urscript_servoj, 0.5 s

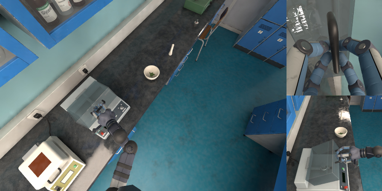R joints -19 -6 97 -61 -22 45, 237 361 1092, 17 91 -37, 74 13 66, 15, tips 0 -15 147, 15 0 146, -1 16 147, -15 0 146. Torso joints 630. Base. Camera 246 32 1774, 30 21 -93, 58 -81 0
servoj([-0.3232, -0.1134, 1.6965, -1.0629, -0.3872, 0.7931])
rq_move(230)
set_thumb([0.000, -0.015, 0.147])
set_index([0.015, 0.000, 0.146])
set_middle([-0.001, 0.016, 0.147])
set_ring([-0.015, 0.000, 0.146])
set_torso([0.630])
set_base([0.000, 0.000, 0.0000])

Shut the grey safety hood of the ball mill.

servoj([-0.2540, -0.0615, 1.2514, -1.0223, -0.2023, 0.4320])
rq_move(233)
set_middle([-0.001, 0.013, 0.146])
set_ring([-0.015, 0.000, 0.147])
set_base([0.000, 0.000, 0.0001])
